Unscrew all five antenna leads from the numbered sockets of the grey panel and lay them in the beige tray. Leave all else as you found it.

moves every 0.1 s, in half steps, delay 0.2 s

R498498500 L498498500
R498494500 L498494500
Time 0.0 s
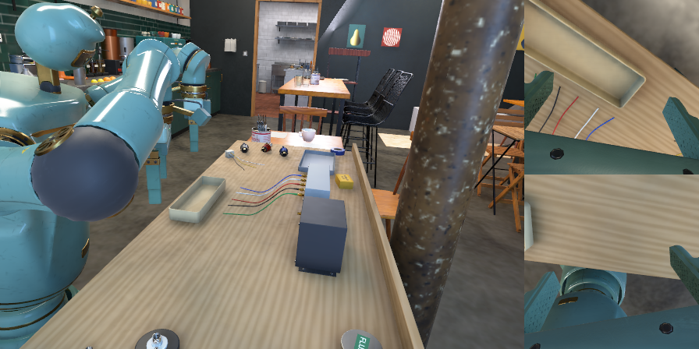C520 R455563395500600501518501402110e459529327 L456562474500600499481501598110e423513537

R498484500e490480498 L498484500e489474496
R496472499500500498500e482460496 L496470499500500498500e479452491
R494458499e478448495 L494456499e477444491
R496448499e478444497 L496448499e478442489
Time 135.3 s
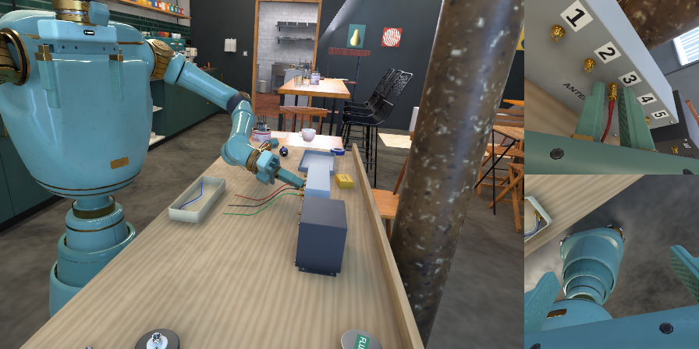C520 R424525399501600500450501414110e364485363 L534582460587530462486440421016e482545550

L501500504613498479500
L501498504615498478500
L499496504615498478500
L497496503609498478500
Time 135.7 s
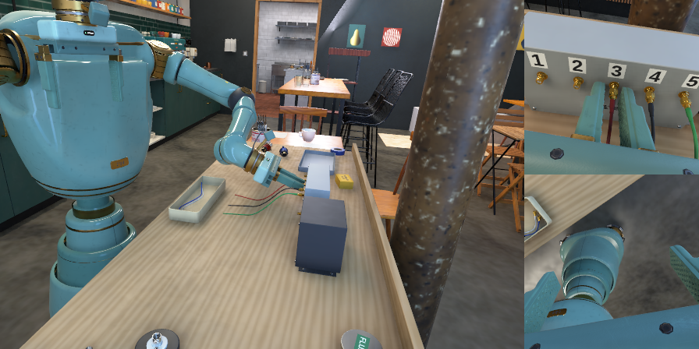C520 R424525399501600500450501414110e364486363 L534583460593537491483520404016e485540535

L498496502590498482500e481502435
L498496500564498489495
L500496500534498493500
L500500502511500498496
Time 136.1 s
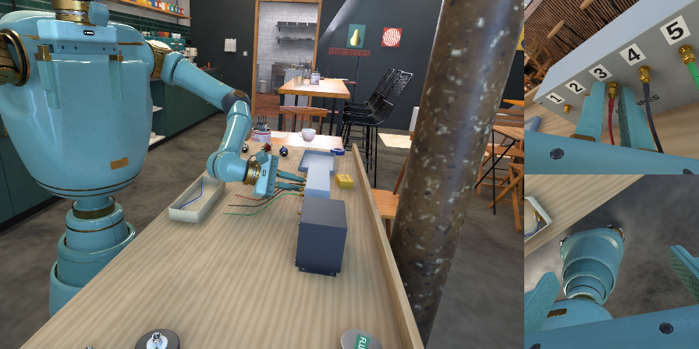C520 R424525399501600500450501414110e364486363 L534582460597521516491584447014e481540517

L498500502500500500497
hold
L500498502498500500497
hold
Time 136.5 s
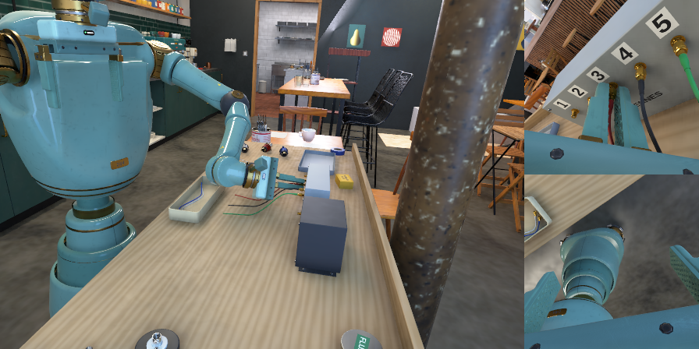C520 R424525399501600500450501414110e364486363 L534583460597519517491587451008e481541516

L500498502500500500500
L500498502496500501500
L500500502477500503500
L500500502453500508500
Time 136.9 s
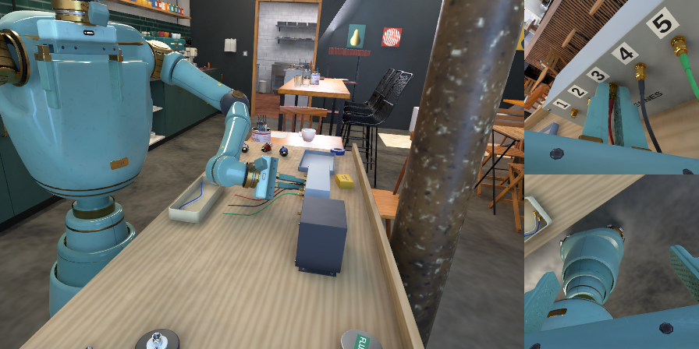C520 R424525399501600500450501414110e364486363 L534583460597520516491586450008e481541516

L500502502423500514500
L500502500400498519500
L500502500389498523500e516494579
L500500500387498523500
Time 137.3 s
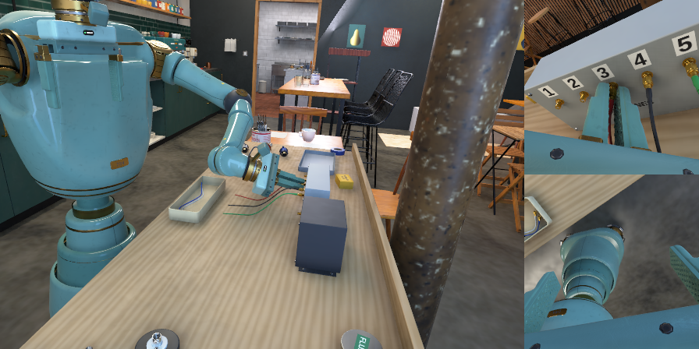C520 R424525399501600500450501414110e364486363 L534583460595531505486557419008e483540523

L500500500387498523500
L498500500389498521500
L498498500389498521500e485526568
L498498500391498522500
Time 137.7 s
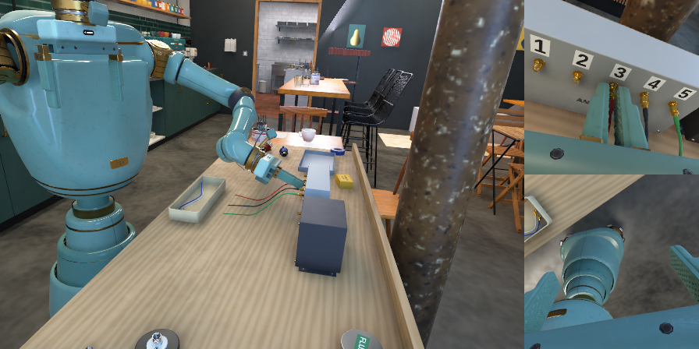C520 R423525400501600500450501414110e364486363 L534583460589535470483465408008e484542545

L500496500412498520500
L500496500435498515508
L500498500465498509500
hold
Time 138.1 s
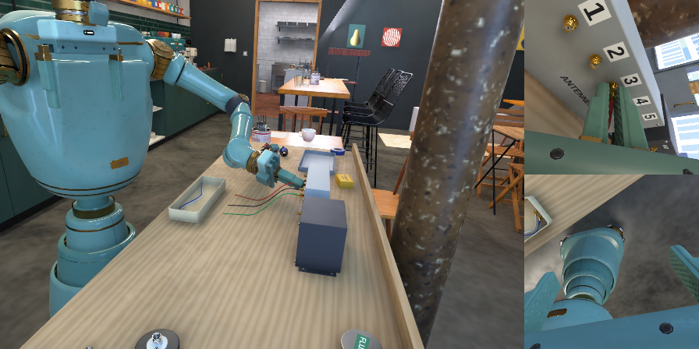C520 R424525400501600500450501414110e364486363 L534582459585521452490417446008e481547553

L498500502
hold
hold
hold
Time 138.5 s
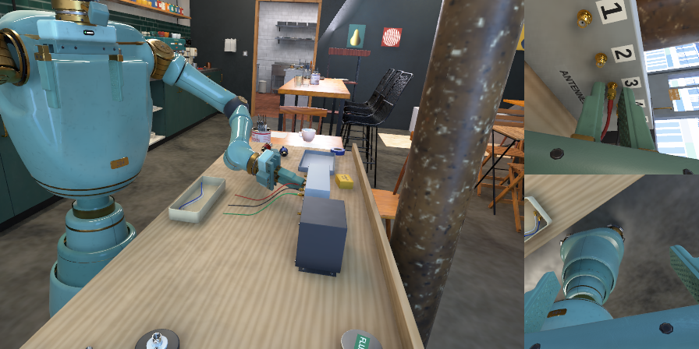C520 R424525399501600500450501414110e364486363 L534582459585518451492412454016e479549554

L500500500524500495500
L500500500549500490500e519474479
L500500500577498484500
L500502502600498481500
L499502504611500481500e520468435
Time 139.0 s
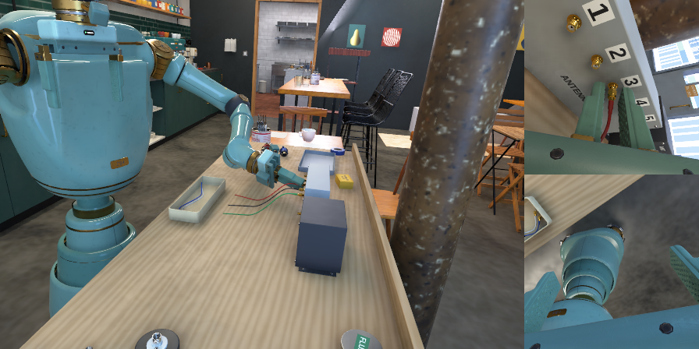C520 R424525399501600500450501414110e364486363 L534582460586523454489421439016e481547552

L499500504613500479500
L501500504613498477500
L500498502613498479500e494492413
L499496504613498479500
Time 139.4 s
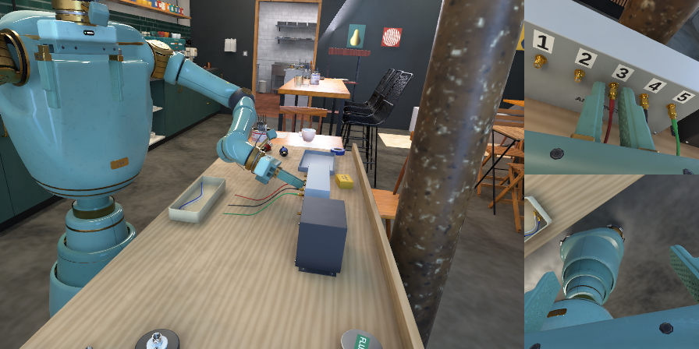C520 R424525399501600500450501414110e364486363 L534583460591538484482500402016e485540535

L499496504607498480500
L498496502590498482500
L498496500566498488495
L498498502536500493500
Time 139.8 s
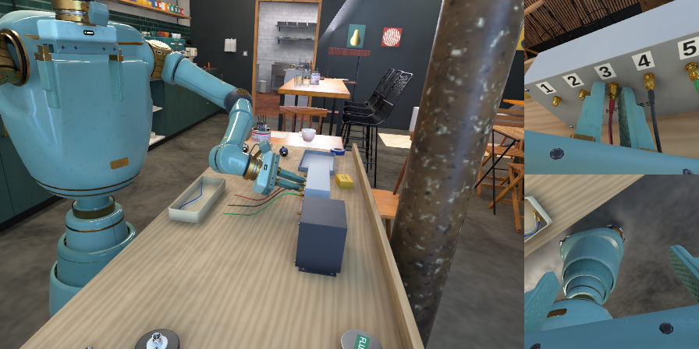C520 R424525399501600500450501414110e364486363 L534583461595529509487567427016e483540522

L498500502511500496497
hold
L500498502498500500497
hold
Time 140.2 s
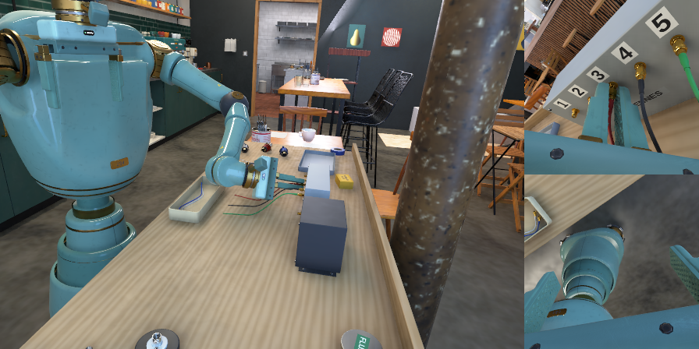C520 R424525399501600500450501414110e364486363 L534583461597519517492587451008e480541516

L500498500496500501500
L500500500476500505500e508490510
L500500500451500510500
L500502500423500514500
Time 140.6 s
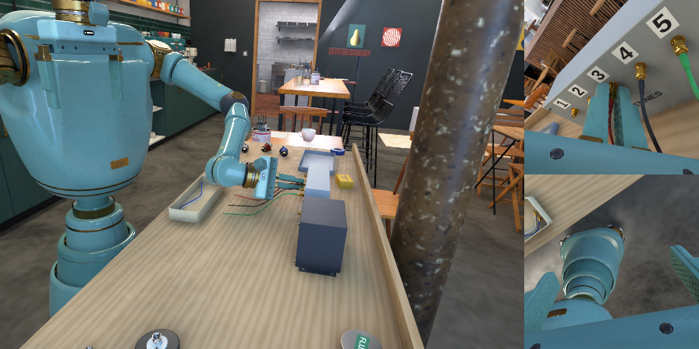C520 R424525399501600500450501414110e364486363 L534583461597520516491585448008e481541517

L500502500400500519500
L500502500389500521500
L500502498389498521500e509502582
L500500498389498523500
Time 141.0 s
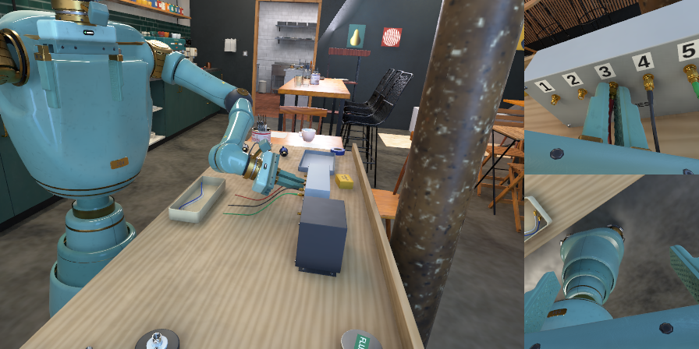C520 R423525399501600500450501414110e364486363 L534583460594534501484547413008e484540527

L500500498389498523500
L500498498389498523500
L500498498393498522500e480532555
L500496500412498518500
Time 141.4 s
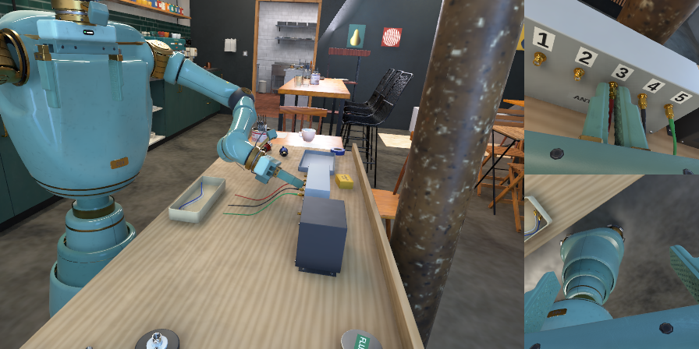C520 R423525400501600500450501414110e364486363 L534583460589536470483465408008e484542545

L500498500436498513508
L500498500466498507500
L500500500489498504500
hold
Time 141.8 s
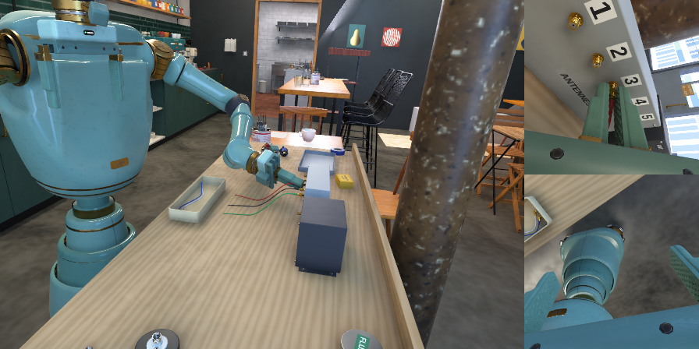C520 R424525399501600500450501414110e364486363 L534582459585519451490414450013e480548554

L500500500504498499500
L500500502524500495500
L500500502549500492500
L500500502577500486500e524464466
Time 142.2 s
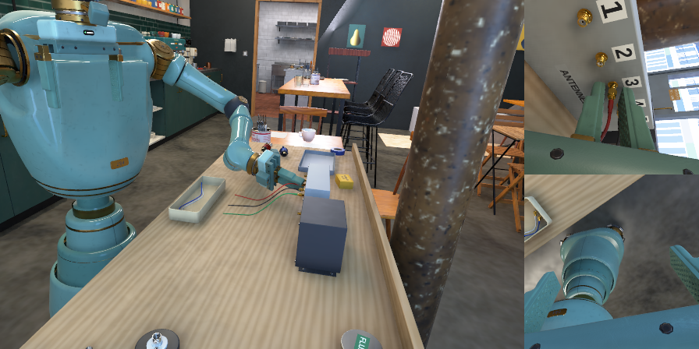C520 R424525399501600500450501414110e364486363 L534582459585518451492412453016e480549554

L500500502600500481500
L500500502611498479500
L500502502613498479500e511476421
L499500504613498479500
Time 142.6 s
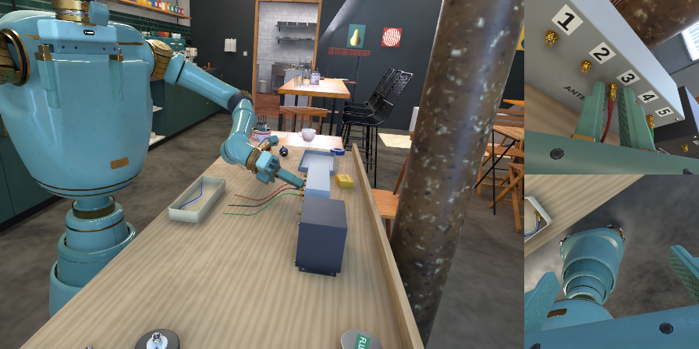C520 R424525399501600500450501414110e364486363 L534582460588532465485449415016e484543547

L499498504613498479500
L499498504611498479500
L499496504609500478500
L500496502590500482500e483502435
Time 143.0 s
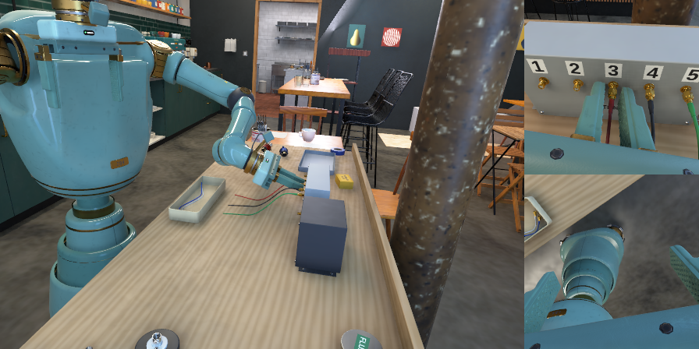C520 R424525399501600500450501414110e364485363 L534583460593536496484531406016e484540530

L498496500564498487495
L498496502534498493500
L498500502511500498497
L500500502
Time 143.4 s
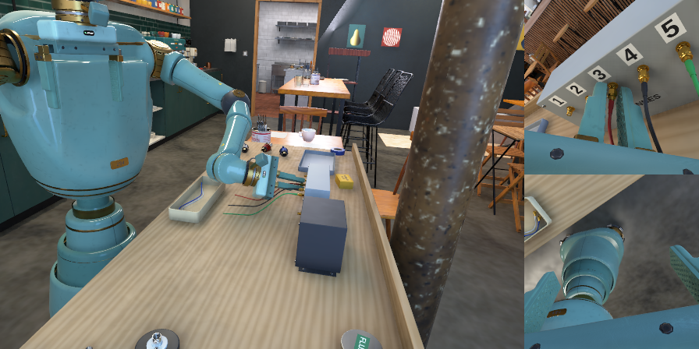C520 R424525399501600500450501414110e364486363 L534582460597520516491584447011e481540517

L500498502498500500497
hold
L500498502496500501500
L500498502476500505500
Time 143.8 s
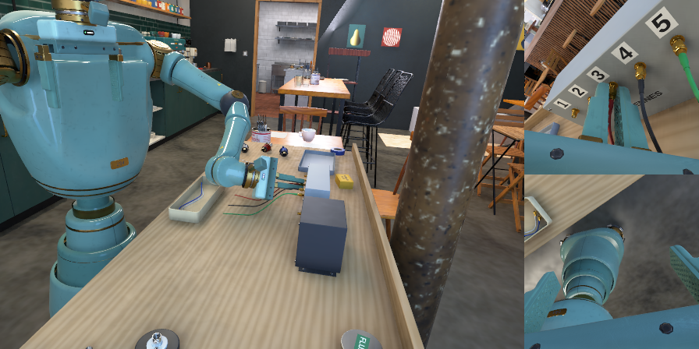C520 R424525399501600500450501414110e364486363 L533583460597519517492587451008e481541516

L500500500451500510500
L500502500423500514500
L500502500400498517500e518492567
L500502500389498521500
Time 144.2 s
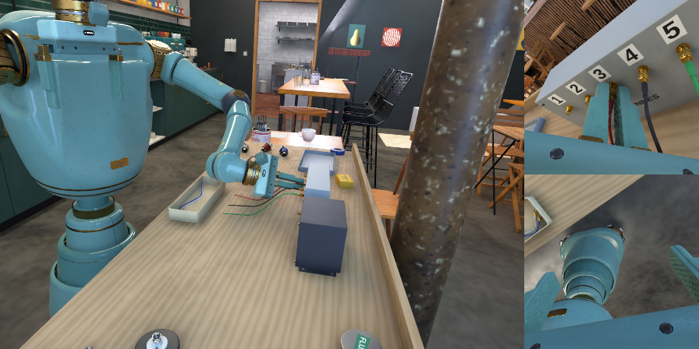C520 R424525399501600500450501414110e364486363 L533583460596527511487571431008e483540523

L500500498389498523500
L500500498387498523500
L500500498385498522500
L500498498387498523500e487524571
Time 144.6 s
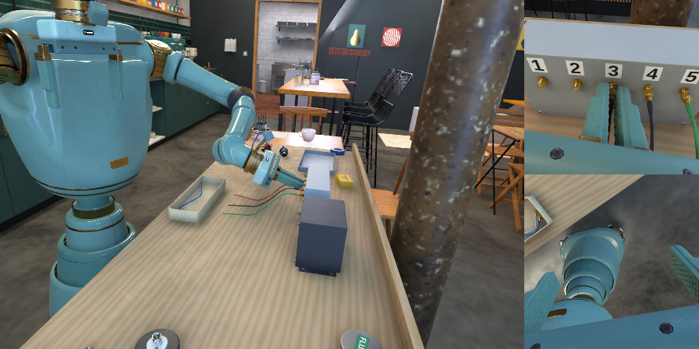C520 R423525400501600500450501414110e364486363 L534583460591538487482508402008e485539535

L500498498393498522500
L500498498412498518500
L500496498435498515508
L500498498465498509500
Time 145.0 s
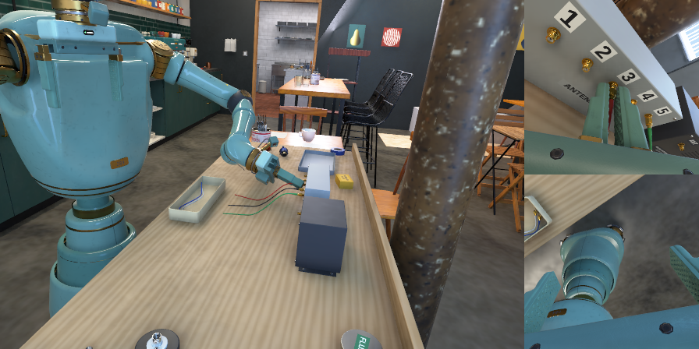C520 R423525400501600500450501414110e364486363 L534582460586527457487430429008e482545551

hold
hold
L498498502504500499500
L500500502522500494500
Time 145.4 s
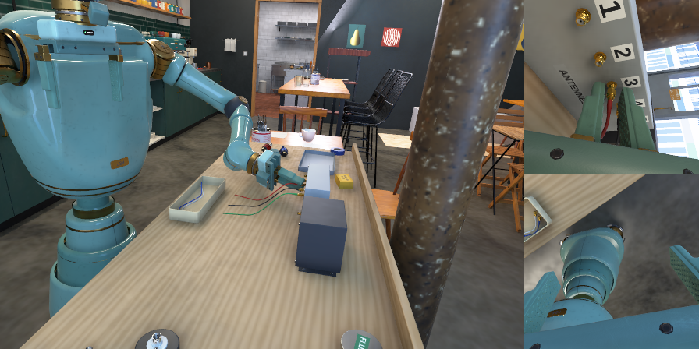C520 R424525399501600500450501414110e364486363 L534582459585518451492412454016e479549554

L500500502547500492500e518474483
L500502502577500486500
L500502502600500481500
L500502502611498479500e519466430
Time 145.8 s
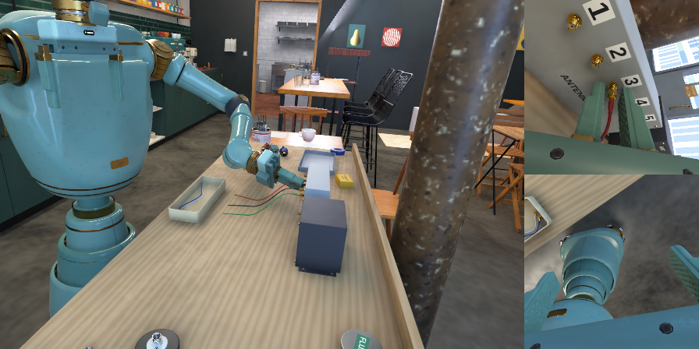C520 R424525399501600500450501414110e364486363 L534582459586523455489421439016e481547552

L499500504613498479500
L501498504615498478500
L499498504615498478500
L500496502613498479500
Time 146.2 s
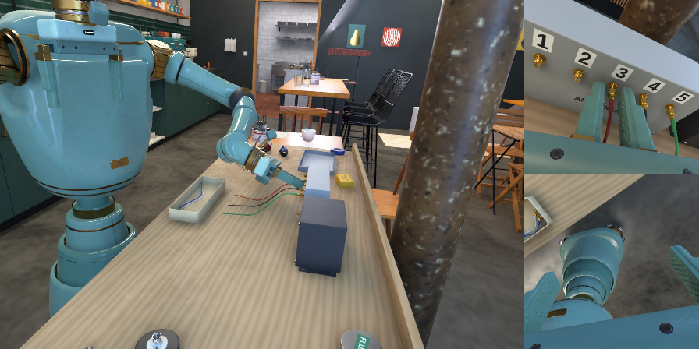C520 R424525399501600500450501414110e364485363 L534583460591538484483500401016e485540535

L498496502609498480500e483500419
L498496502587500484500
L500496502564500487500
L500498502534498493500
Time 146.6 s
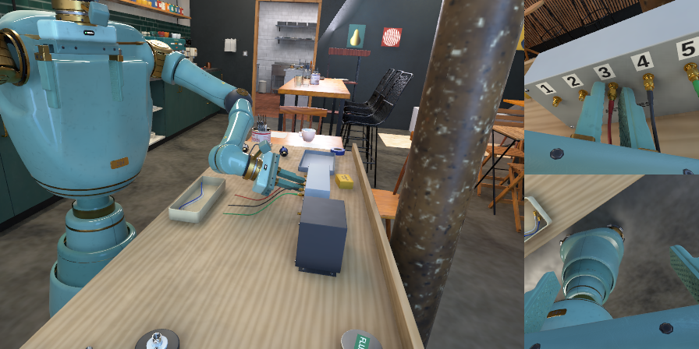C520 R424525399501600500450501414110e364486363 L534583460596526512488573433016e482540519

L498500502513498497500
hold
hold
hold
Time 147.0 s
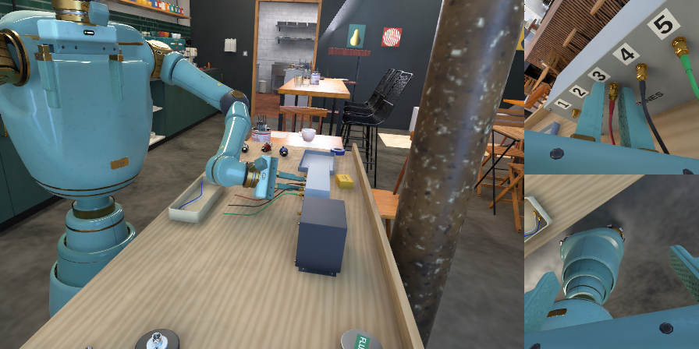C520 R424525399501600500450501414110e364486363 L533582461597519517492587451016e480541516

hold
L500498500498500502495
hold
L500498502500500500497
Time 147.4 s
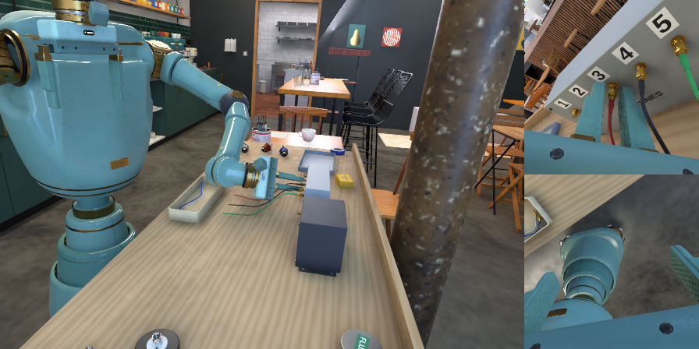C520 R424525399501600500450501414110e364486363 L533582461597519517492587451015e480541516

hold
L500498502500500500497
hold
L500498502492500500500
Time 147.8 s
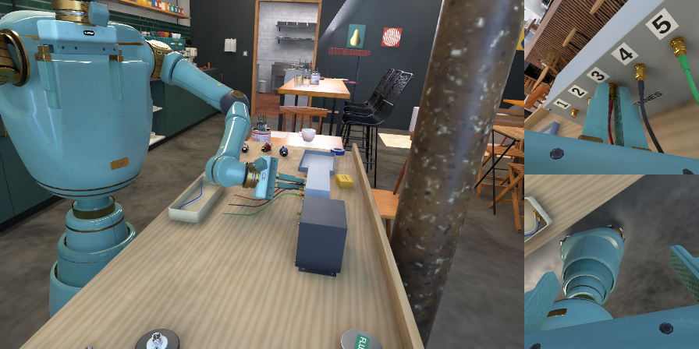C520 R424525399501600500450501414110e364486363 L534583460597519517491587451008e481541516

L500500502471500504500
L500500502443500510500
L500502502415500516500
L500502502395500520500e521492574
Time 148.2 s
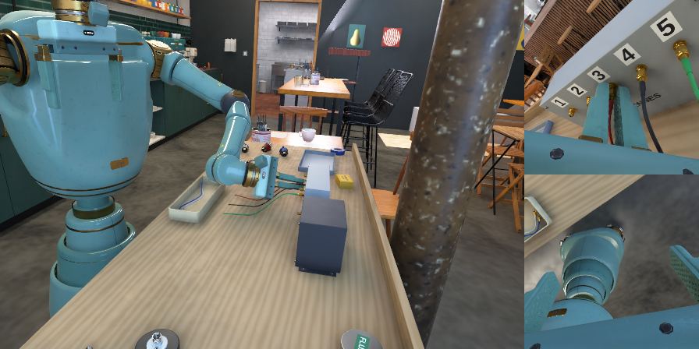C520 R424525399501600500450501414110e364486363 L534583460596522515490581443008e481540518

L500502500389498523500
L498502500387498523500
L498502500389498521500
L498500500389498523500e490518574
